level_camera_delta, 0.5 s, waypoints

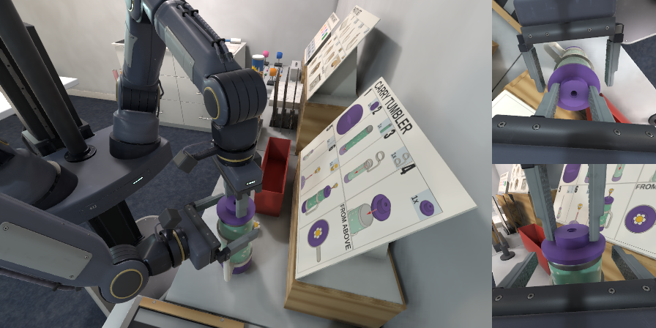R -13 398 300, 78 14 61, 62 0 -79, 110. L -11 354 300, 0 100 0, -46 0 89, 42. Base. Camera 1388, 2 64 77, 100 -3 0

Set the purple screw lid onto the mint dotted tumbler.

R500500500500500500434 L500502500500500500490 B500500500
